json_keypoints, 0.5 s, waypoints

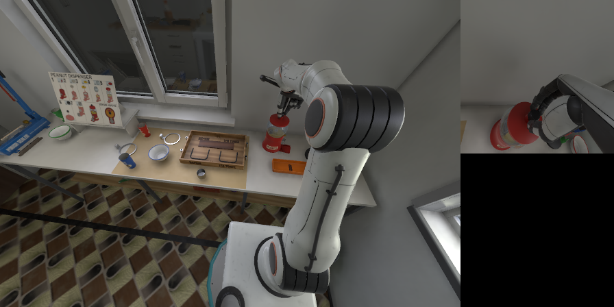R 745 -43 1060, 0 1 -100, 82 -58 0, 22, tips 21 45 177, 34 89 178, 9 88 177, -15 60 79, -31 59 72. Base. Camera 16 165 1589, 61 7 -79, 11 -99 0
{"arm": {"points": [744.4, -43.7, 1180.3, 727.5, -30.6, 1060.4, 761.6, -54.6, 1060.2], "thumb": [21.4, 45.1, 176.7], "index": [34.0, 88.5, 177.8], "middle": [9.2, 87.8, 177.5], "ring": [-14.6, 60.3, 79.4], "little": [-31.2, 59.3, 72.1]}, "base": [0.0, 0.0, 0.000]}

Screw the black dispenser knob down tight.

{"arm": {"points": [746.0, -42.5, 1179.2, 742.8, -28.8, 1059.2, 747.9, -56.5, 1059.2], "thumb": [22.3, 47.7, 175.3], "index": [33.4, 87.7, 177.2], "middle": [9.0, 87.0, 176.9], "ring": [-15.0, 60.8, 78.9], "little": [-30.5, 59.2, 72.1]}, "base": [-0.1, -0.1, 0.000]}
